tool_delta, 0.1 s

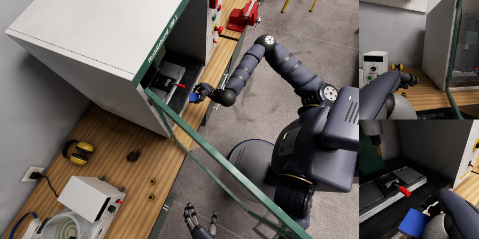R -13 834 436, -59 80 -5, -9 0 100, 29, tips 14 16 124, 16 77 125, 6 45 62, -10 43 56, -22 42 51. L 1 812 -98, -2 60 80, 87 41 -28, 96, tips 15 12 123, 21 -106 124, 4 -106 125, -13 -107 122, -28 -104 102. Camera 1872, -11 93 35, 99 11 0

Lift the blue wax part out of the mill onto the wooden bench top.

R474498535501500500485t502521496i502480496m500500500r500500500l500500500 L500500500
